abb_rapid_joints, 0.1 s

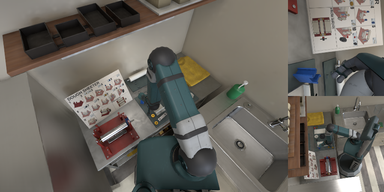R joints -21 59 124 -54 -49, 521 164 131, 52 -29 -81, 52 85 3, 56, tips 15 10 125, 23 81 126, 6 82 126. Torso joints 884. Base. Camera 9 174 971, 53 1 -85, 1 -100 0
MoveAbsJ [-21.5,58.9,124.2,-54.2,-49.2], vmax, fine, tool0;
g_MoveTo 56.4;
Set_thumb [15.0,10.5,124.6];
Set_index [23.4,81.3,125.7];
Set_middle [6.1,82.4,125.5];
Set_torso [883.8];
Set_base [0.0,0.0,0.0];

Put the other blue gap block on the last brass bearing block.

MoveAbsJ [-25.1,67.6,122.5,-69.2,-60.6], vmax, fine, tool0;
g_MoveTo 52.3;
Set_thumb [14.9,13.9,124.5];
Set_index [23.4,79.8,125.7];
Set_middle [6.1,79.4,125.5];
